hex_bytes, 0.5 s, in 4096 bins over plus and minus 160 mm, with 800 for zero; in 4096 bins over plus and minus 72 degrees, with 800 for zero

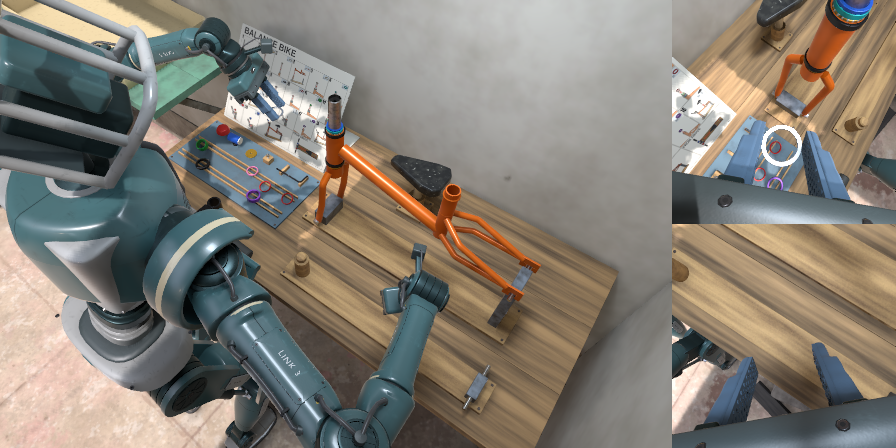R 140 908 436, -5 93 36, 99 0 14, 54. L -140 768 867, 56 82 -14, -24 0 -97, 37. Base. Camera 1106, 0 82 57, 100 0 0

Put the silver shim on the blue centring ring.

800800800800800800837D4997D6478198077E1B89800800800
